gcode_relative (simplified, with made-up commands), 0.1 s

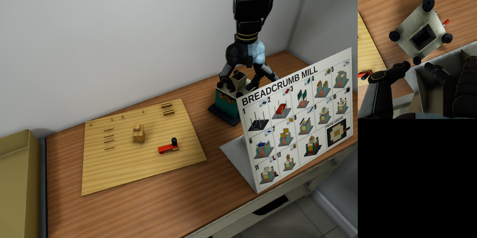R 648 -111 174, -2 -5 -100, -44 -90 5, 35, tips 0 -30 176, 30 120 161, 0 28 178, -30 125 157. Base. Camera 220 311 653, 62 -25 -74, -45 -89 -8

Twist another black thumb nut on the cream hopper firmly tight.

G91 G1 X0.0 Y0.0 Z0.0 A0.0 B0.0 C0.0 S35.4
